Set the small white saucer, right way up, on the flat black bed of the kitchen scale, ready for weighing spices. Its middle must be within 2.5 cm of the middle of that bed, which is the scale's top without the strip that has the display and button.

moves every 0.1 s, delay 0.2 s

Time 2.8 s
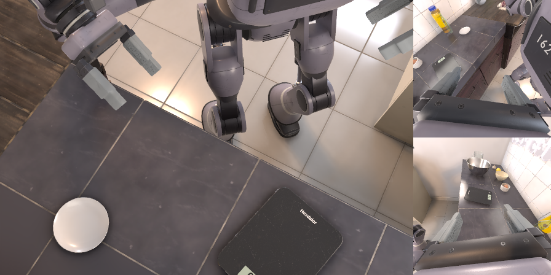C568 R476679344566546440451466420094e428718407 L581683373424562480501532595094e666704404

hold
R495503495501501503500
R487509486503503508494
R481518480506504512500
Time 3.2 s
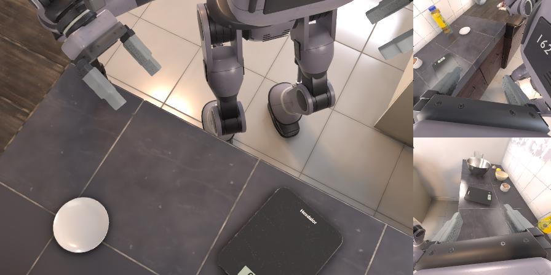C568 R476679344565546440451466420094e428718407 L581683373424562480501532595094e666704404

R478527478507505515484
R478534479507505517500
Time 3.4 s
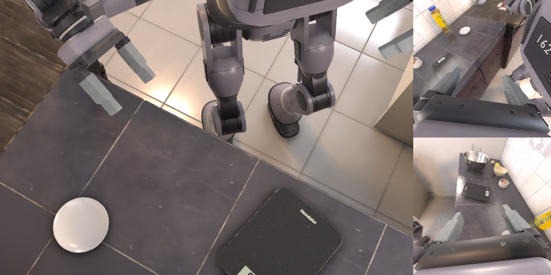C568 R473682341561553440452465420088e427716407 L581683373424562480501532595094e666704404

R479537481507506517481
R480539483507506517500
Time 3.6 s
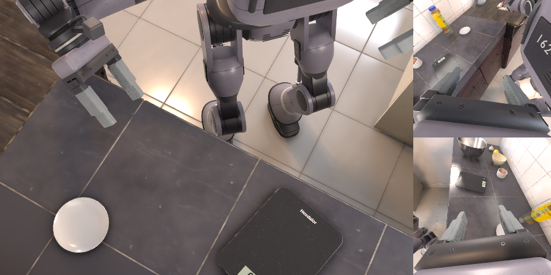C568 R468688336552562441453463420072e426713407 L581683373424562480501532595094e666704404

R482540485507506517482
R483540486507506517500
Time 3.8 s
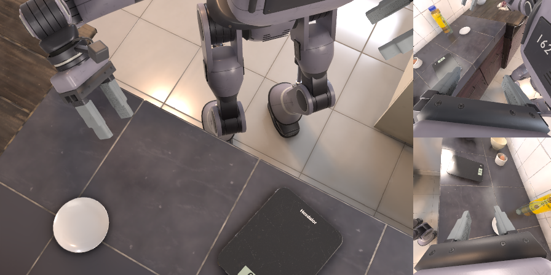C568 R464696332541571443454462420053e426712407 L581683373424562480501532595094e666704404

R483539486507506517491
R483539486507506517500
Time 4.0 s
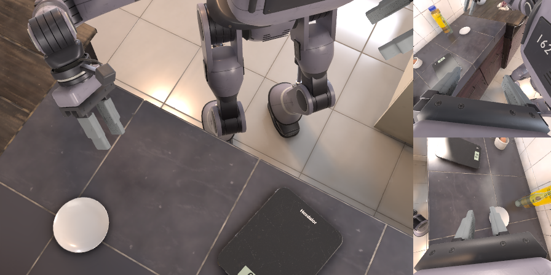C568 R460704329530578445456461419035e425711408 L581683373424562480501532595094e666704404

R484539486507506517500
R485539486507506517500
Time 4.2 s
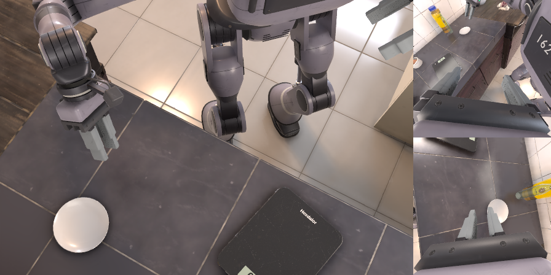C568 R456713326518584449458459419026e425710408 L581683373424562480501532595094e666704404

R485538485507505517500
R486534486506505515500
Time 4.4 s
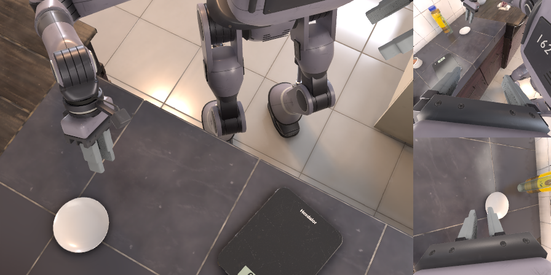C568 R453721323505588453459458419026e424707408 L581683373424562480501532595094e666704404

R489527488504504512500
R493519491503503508500
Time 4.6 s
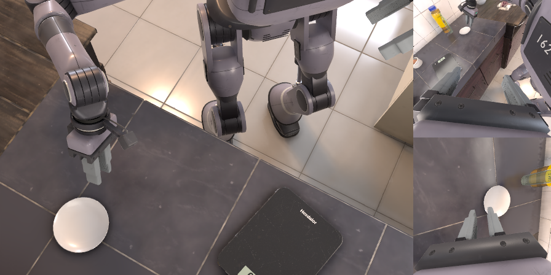C568 R450729320492590457462458418026e424703406 L581683373424562480501532595094e666704404

R496511494
R499505497
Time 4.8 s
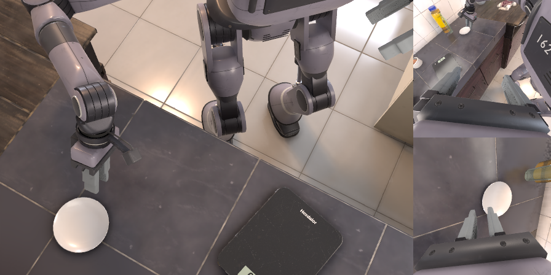C568 R448733318485590460462457418026e424698403 L581683373424562480501532595094e666704404

hold
R500500500
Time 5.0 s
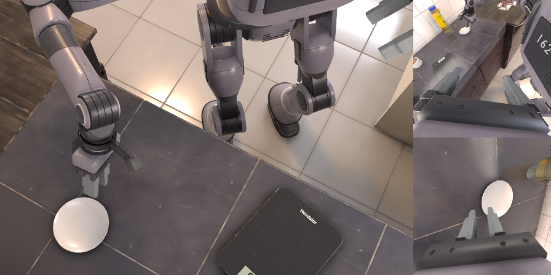C568 R447736316482590461463457418026e424695401 L581683373424562480501532595094e666704404

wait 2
R498507497
R495518493
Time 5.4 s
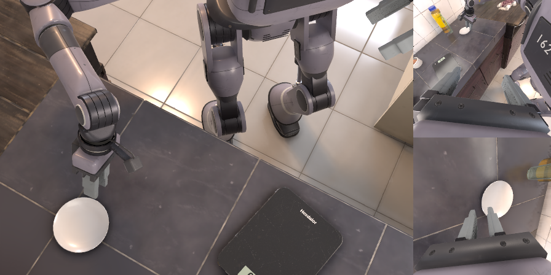C568 R447737316482590461463457418026e424695401 L581683373424562480501532595094e666704404

R494522491
R494516491
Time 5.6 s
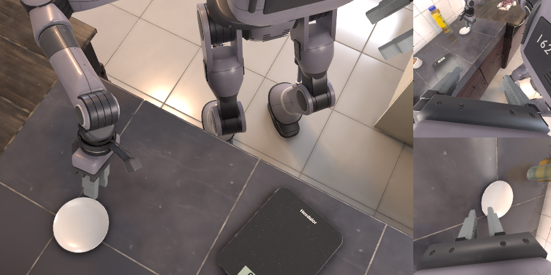C568 R447737316482590461463457418026e424695401 L581683373424562480501532595094e666704404

R496509493
R498505496
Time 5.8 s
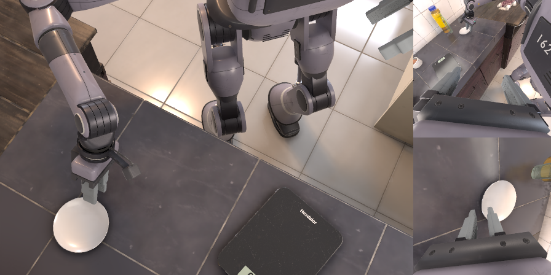C568 R446743314482590461463457418026e424694400 L581683373424562480501532595094e666704404

R499502498
hold
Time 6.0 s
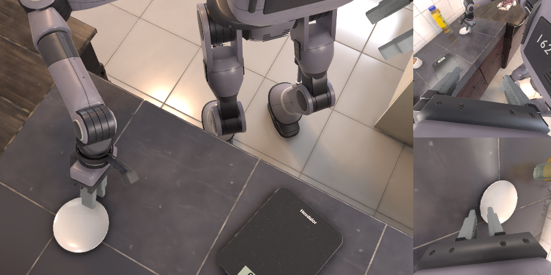C568 R445744313482590461463457418026e424693399 L581683373424562480501532595094e666704404

hold
R500501499
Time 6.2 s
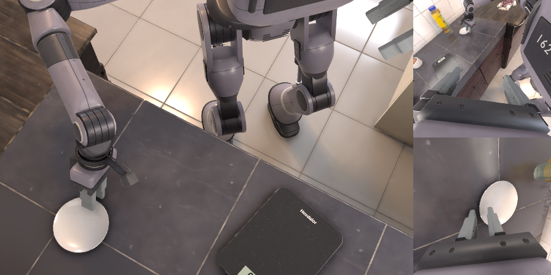C568 R444745312482590461463457418026e425692399 L581683373424562480501532595094e666704404

R498503494
R495504489
R496503491
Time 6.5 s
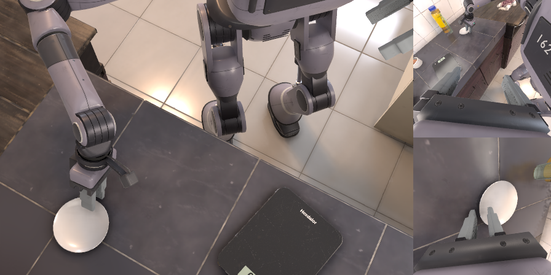C568 R444745312482590461463457418026e425692399 L581683373424562480501532595094e666704404

R498501497
hold
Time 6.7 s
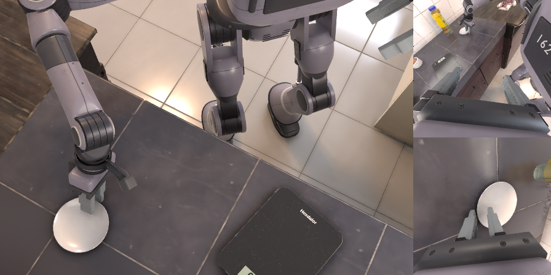C568 R443746309482590461463457418026e425689397 L581683373424562480501532595094e666704404

R499501500500500500474
hold
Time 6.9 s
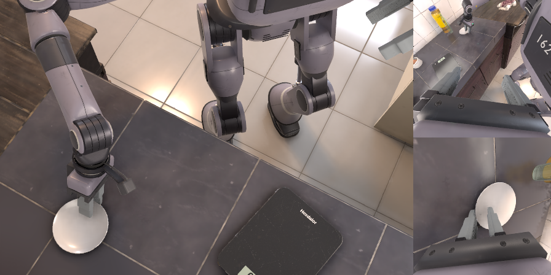C568 R443746309482590461463457418026e425688396 L581683373424562480501532595094e666704404

hold
hold
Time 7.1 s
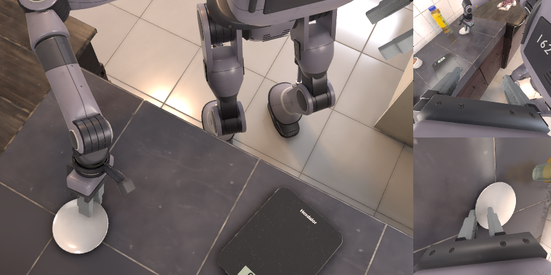C568 R443746309482590461462457418026e425688396 L581683373424562480501532595094e666704404

hold
R500501500500500500500
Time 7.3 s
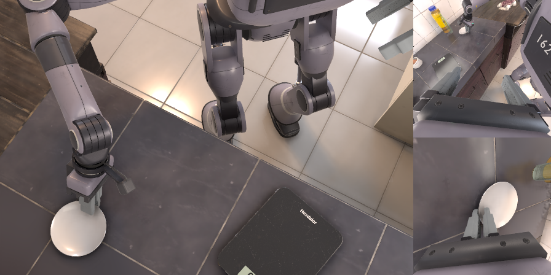C568 R443746309482590461463457418009e425688396 L581683373424562480501532595094e666704404

hold
hold
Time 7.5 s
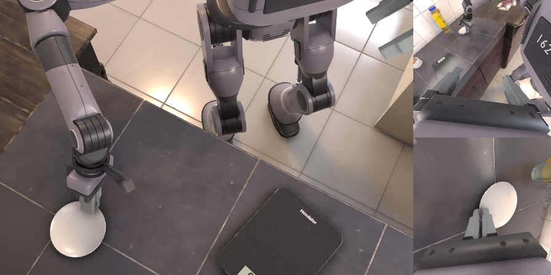C568 R443746309482590461463457418009e425689396 L581683373424562480501532595094e666704404

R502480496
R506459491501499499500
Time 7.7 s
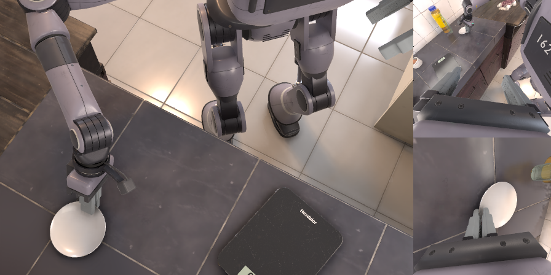C568 R443746309482590460463456418008e425689397 L581683373424562480501532595094e666704404

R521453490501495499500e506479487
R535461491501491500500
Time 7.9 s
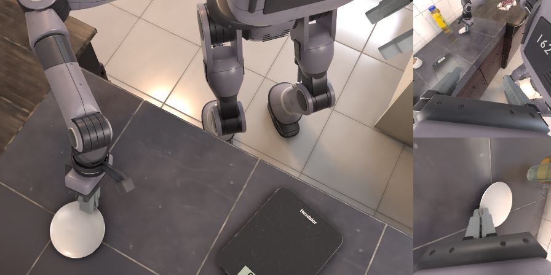C568 R443741307482590460463456418006e425688396 L581683373424562480501532595094e666704404

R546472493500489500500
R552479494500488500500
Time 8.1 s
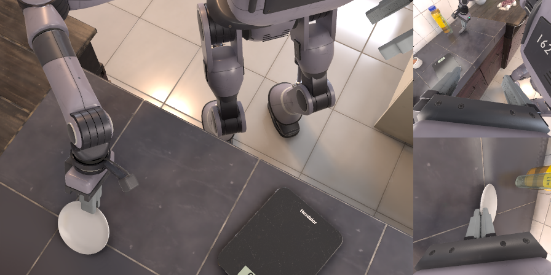C568 R449731305484590460466457416006e427684394 L581683373424562480501532595094e666704404

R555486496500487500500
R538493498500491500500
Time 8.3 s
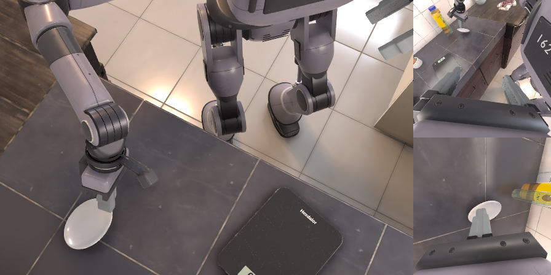C568 R456727304486590459472457414000e429678390 L581683373424562480501532595094e666704404

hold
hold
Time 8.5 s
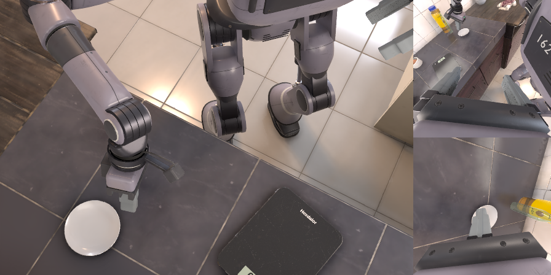C568 R467724303490590458480457412000e432672386 L581683373424562480501532595094e666704404

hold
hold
